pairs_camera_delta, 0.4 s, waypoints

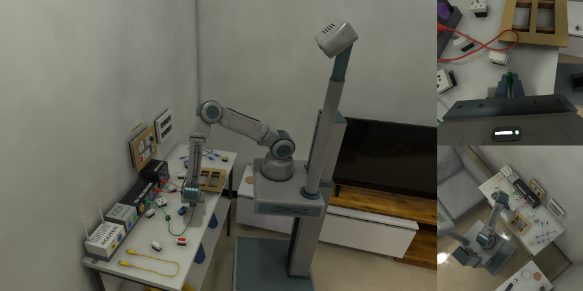R -126 281 1358, -4 36 93, 100 -2 6, 11. Camera 961, 1 -86 -51

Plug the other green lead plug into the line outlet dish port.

position x=-3 y=-35 z=-24 rotation rx=+0.1 ry=-3.8 rz=-2.3 grip=-11
